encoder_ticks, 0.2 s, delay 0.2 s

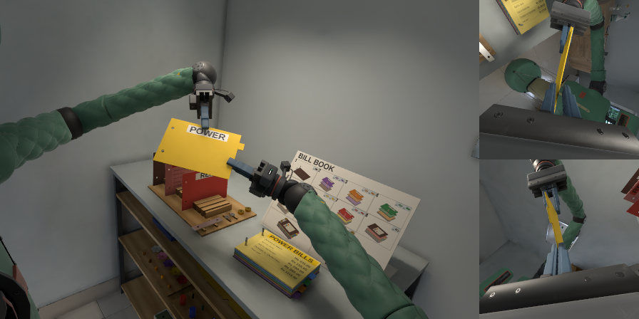R joints 69 33 -73 104 -3 51 -37, 663 107 299, -45 85 27, 42 47 -78, 1. L joints 79 55 -56 105 -41 94 23, 657 225 368, -42 -66 -62, -42 -47 78, 14. Torso joints 569. Base. Camera 139 -436 605, 67 65 -36, 72 -68 10
2834,2428,1223,3226,2011,2625,1627,1,2942,2678,1409,3243,1579,3121,2305,14,569,0,0,2048

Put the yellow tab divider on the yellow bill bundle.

2834,2428,1222,3226,2010,2626,1627,0,2948,2678,1413,3226,1585,3138,2301,14,569,0,0,2048
